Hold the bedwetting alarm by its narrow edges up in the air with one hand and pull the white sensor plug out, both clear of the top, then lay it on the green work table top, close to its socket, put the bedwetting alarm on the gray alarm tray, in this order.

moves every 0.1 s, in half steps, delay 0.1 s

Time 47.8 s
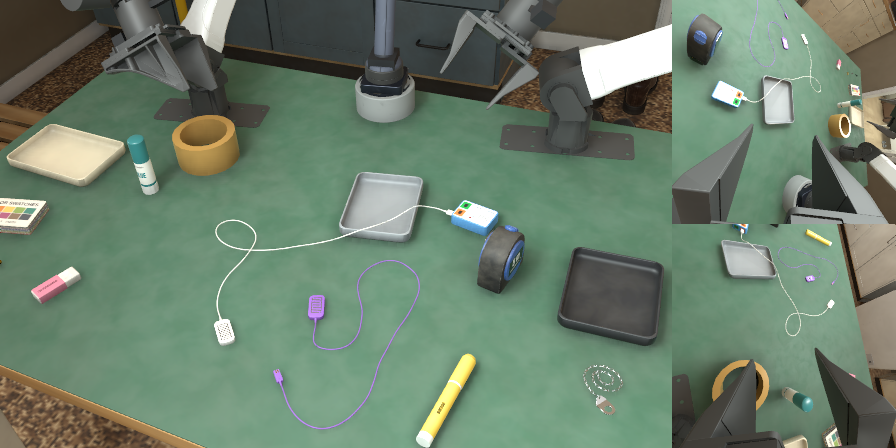C541 R443631474536575444469453417075 L533631461434569469426448542075

hold
R500498492495494509500 L496498502507500501500
R498494479487482520495 L489496506519498503500
R505494464477464534500 L487500505531492504500
R519494450469442545495 L484502499543486504500
R531494439463422553500 L487506496548480501500
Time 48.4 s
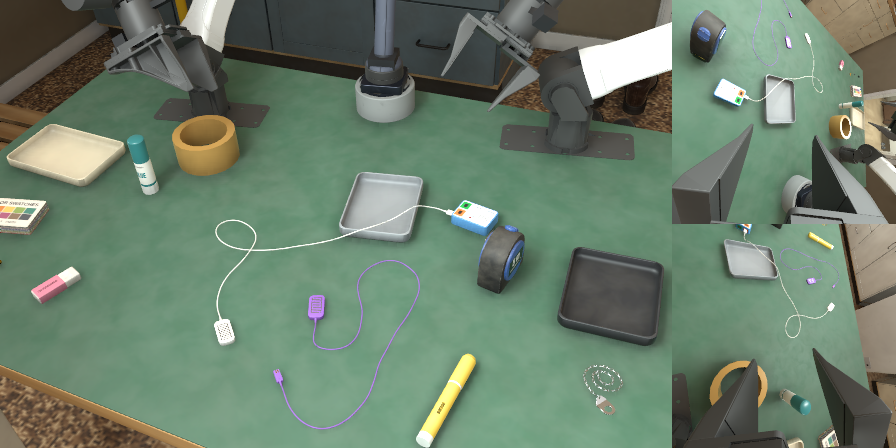C541 R444631474537575445475451417070 L534632460437571470423448538075

R542494430456408557496 L495512493551476498500
R548498427452402556500 L498514496552476496500
R552500428447398555495 L498516496552476496500
R553504430447396552500 L498514493551474498500
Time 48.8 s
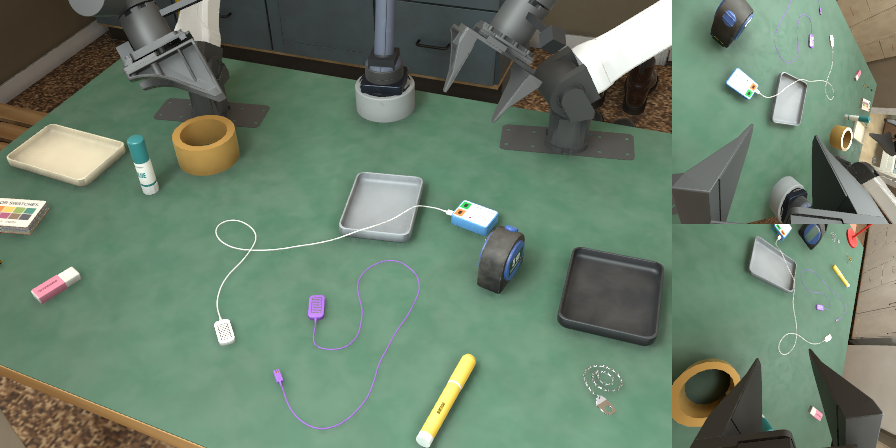C541 R452631468543576451518439423061 L535635456444579475417446516075

R555502431443394551496 L498514493551472498500
R556502430443392548500 L500514492551472498500
R559504429441390547495 L499514489551470498500
R558506437444390544500 L499512489549470496500
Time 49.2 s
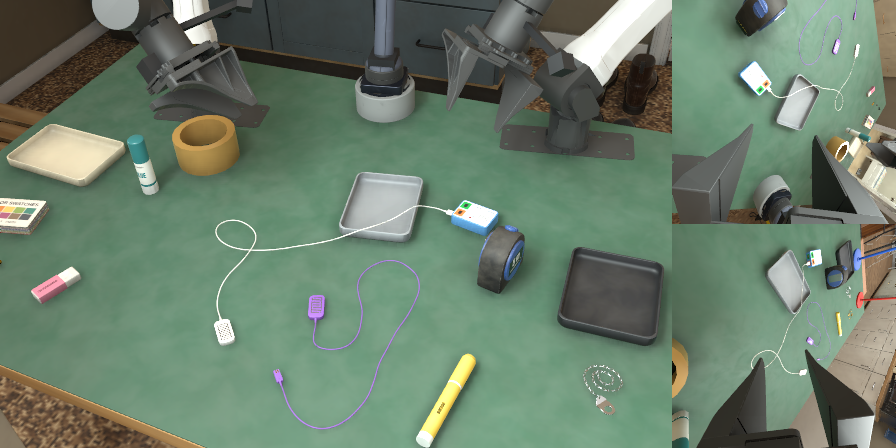C541 R460633462550576459556435448052 L536638454449584482415447495075

R556510445448388539496 L499512489549470496500
R559510453448388533500 L499512489549470496500
R563508455447384528495 L499510489549468496500
R566508460449384524500 L501512487549466496500
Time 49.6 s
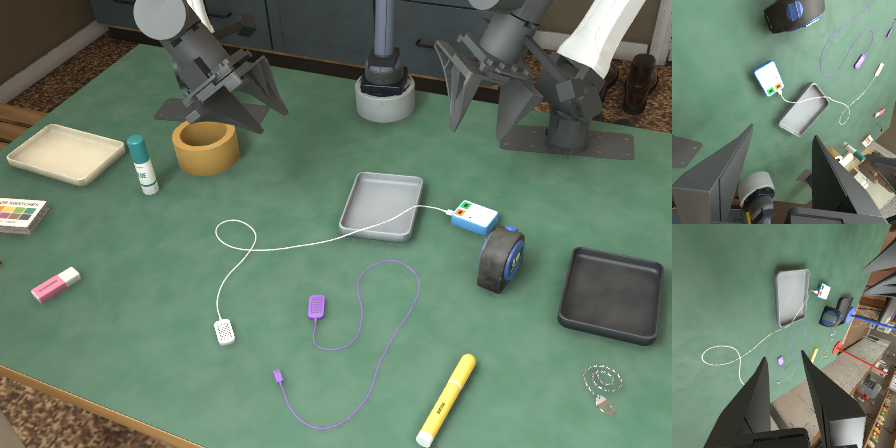C541 R470633454556577468580441497043 L536641450454589493416454471075

R568508459449382521496 L499512489549466496500
R567508456447382517500 L499510486548466498500
R567510456445382515495 L499510486549466496500
R567512456445382512500 L498508485549466496500
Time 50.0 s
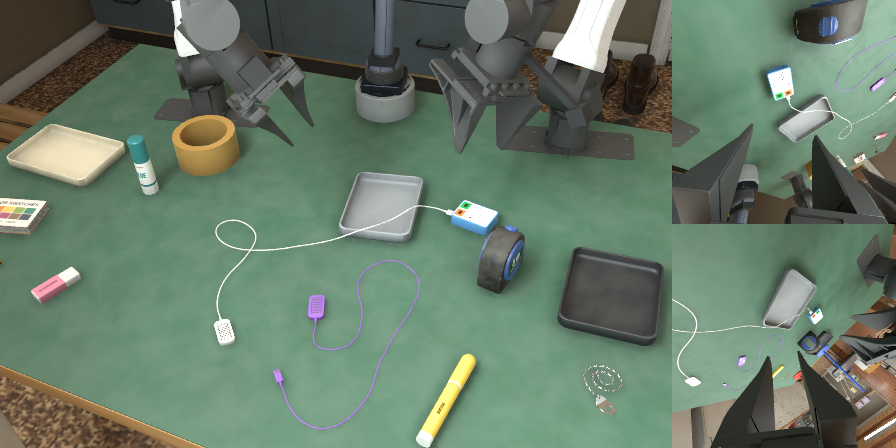C541 R480634446560578481572457554034 L537645446459591506421468447075

R568512459447382511496 L498508485549464496500
R568512459448384507500 L496510480548464498500
R565510459452392505500 L496512478547464496500
R558510466460408502500 L493528478544466497500
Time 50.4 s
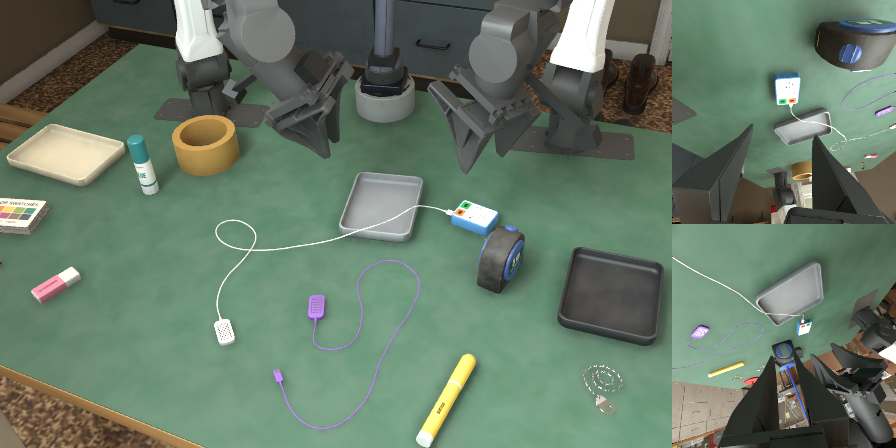C541 R489635440562578491543476587025 L537647443460590517429481433075

R547510475472432501500 L492552479538468497500
R535508486482452499500 L490562491531476499500
L486560501520486499500
L485546508513492501500
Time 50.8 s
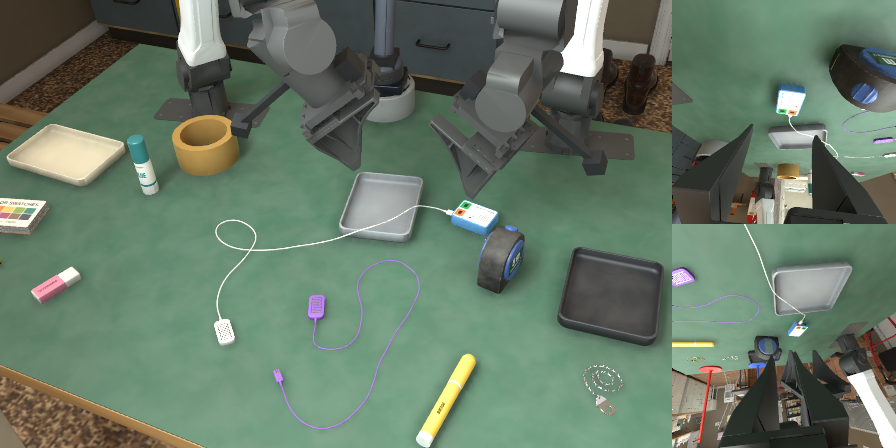C541 R497636433562579500504496600025 L538653440460587530440500420075

L489532512
hold
hold
R510504501 L490514508
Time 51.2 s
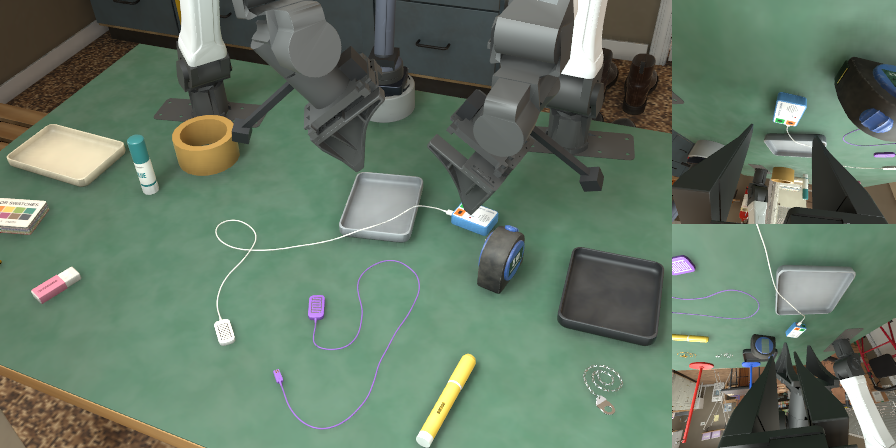C541 R497636433561579502499499600025 L537658440460586532442503418075

L487526505503500506500
L483540501502500507500
L482558502502500507500
L480566507
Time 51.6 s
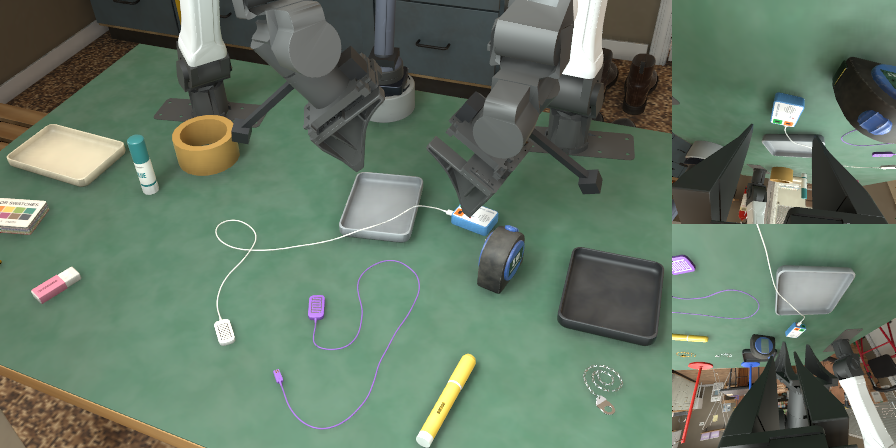C541 R497636433561579502498499600025 L536659439459586531443502418075

L484562512503500506500
L487552518504500504500
L489536515
hold
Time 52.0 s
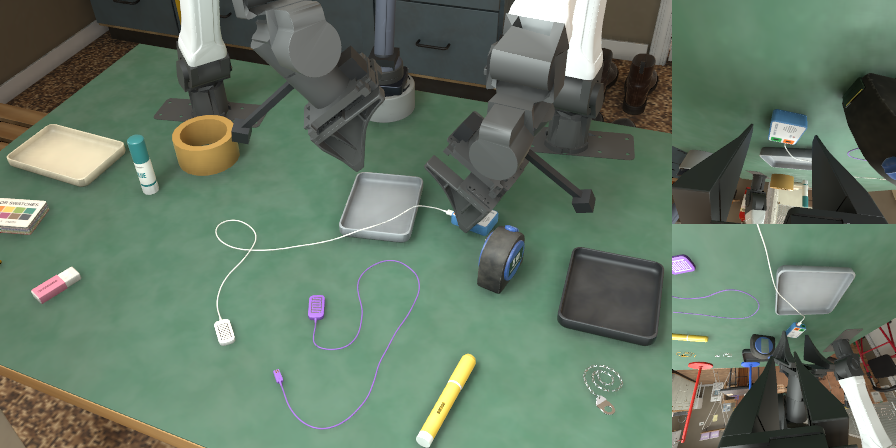C541 R497636433561579502498499600025 L536667441459585532442503418075

L490514508503500503500
L490510508504500501500
hold
L493510510506500500460
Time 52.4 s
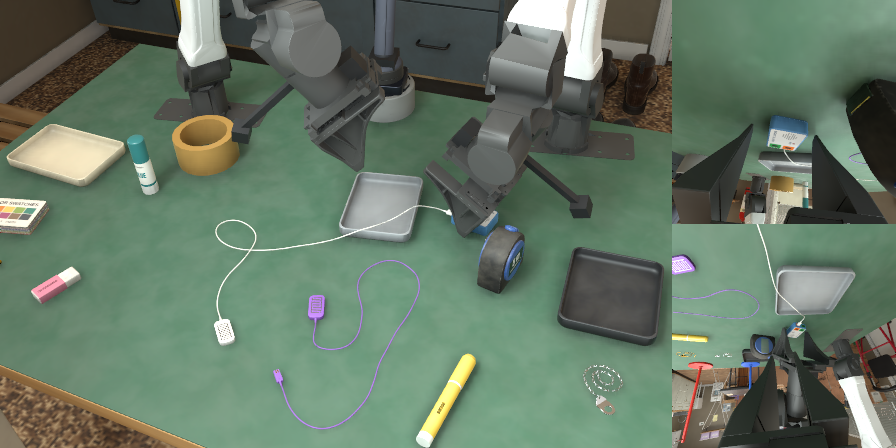C541 R497636433561579502498499600025 L535668441458585531442501418075

L495508509504500501460
L495508509504500501460
hold
hold
L495508509504500501460
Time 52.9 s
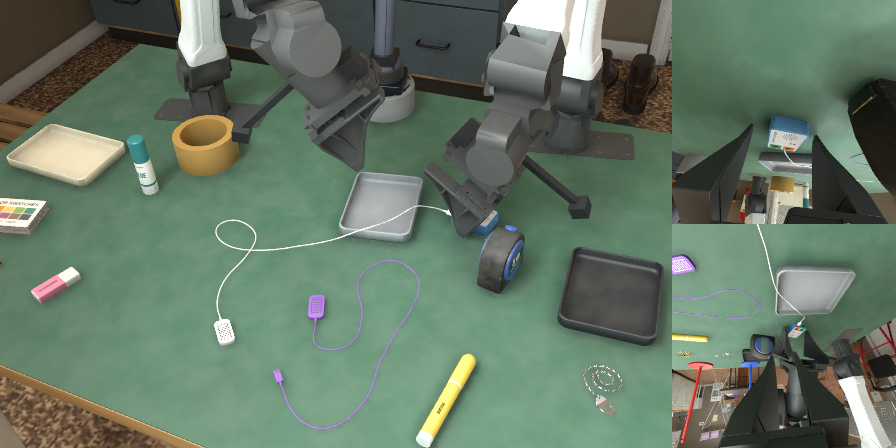C541 R497636433561579502498499600025 L535669441458585532442502419070

L496508510506500500460
L496508510506500500490
L496508510506500500490
L496506510506500500490
R511504502506498497500 L498502509504498501500
R515506508517504496500 L501482501501496501500
R522506515532510494500 L505460494496492502500
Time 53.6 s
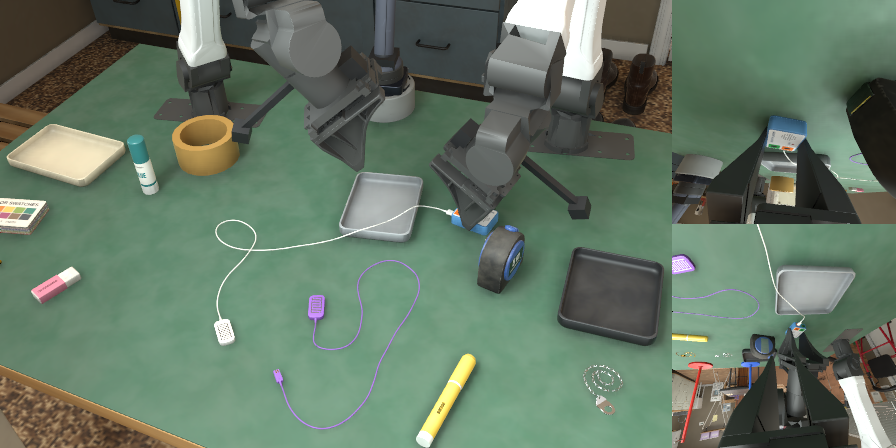C541 R497636433561579502498499600025 L535669441458585532442502419039

R529508516546518491500 L517444494486486503500
R537508515557524488500 L524430492478482507500
R542510517564526486500 L520424478464478513500
R547506516569528484500 L520432469458476516500
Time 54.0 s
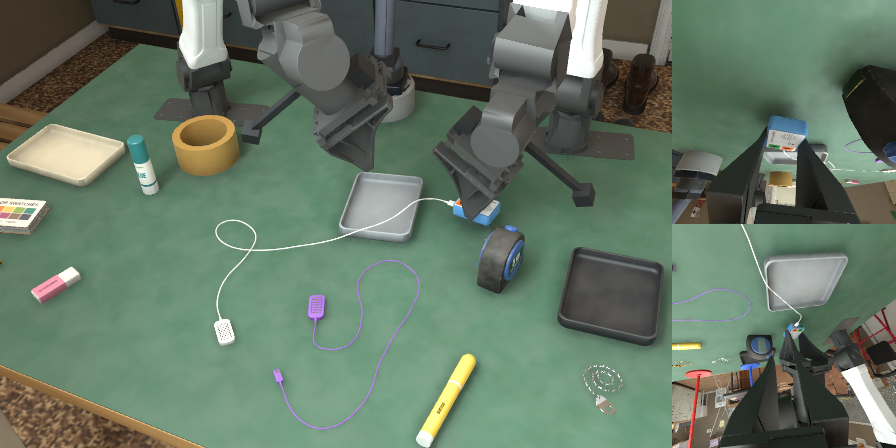C541 R501636433564576509504485599025 L536663440454585525445495417039

R549504512569528484500 L520446472458474516500
R549502509569528484500 L520454469457472518500
R549502509569528484500 L517454464453472519500
R549500509566526484500 L517454461450470522500
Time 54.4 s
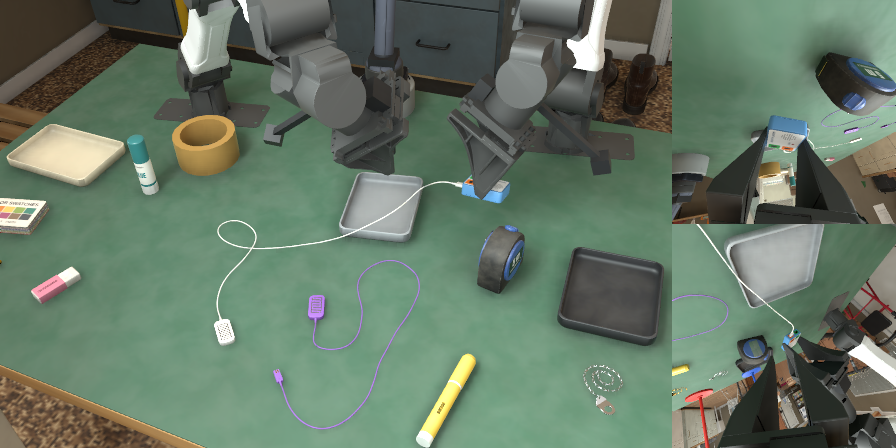C541 R508637433571568520512461591025 L538654437445584504455474415039

R549500509566526484500 L518454462452470523500
R550500505564526483500 L520460467454472520500
R557500497560524482500 L520466472461476519500
R565504491554522479500 L517474478468480514500
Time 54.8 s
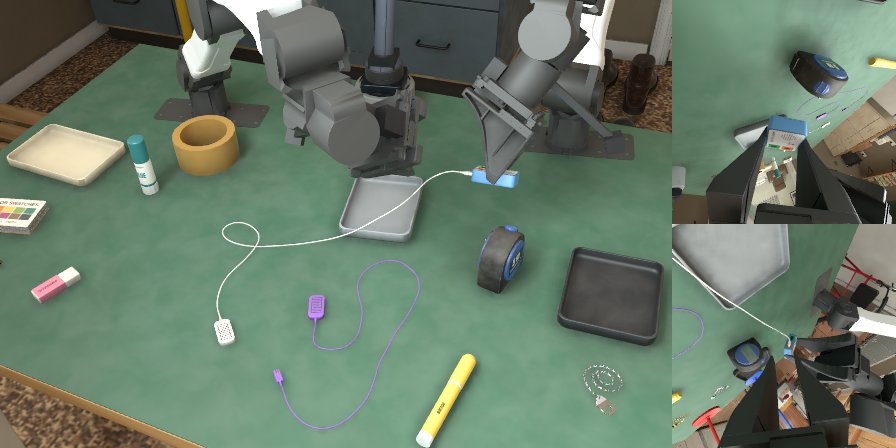C541 R514638433577558528517440578025 L540647434438575480468451419039

R571516494552520482500
R571530500549518488500
R563542506541514494500
R556544510528508499500 L505502488
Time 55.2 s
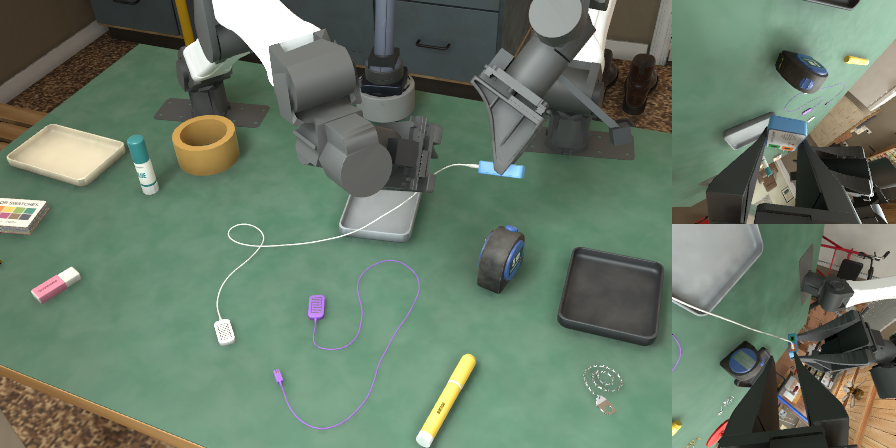C541 R521639431583547531519424562025 L541644433435570469474442423039

R542538514518502501500
hold
hold
hold
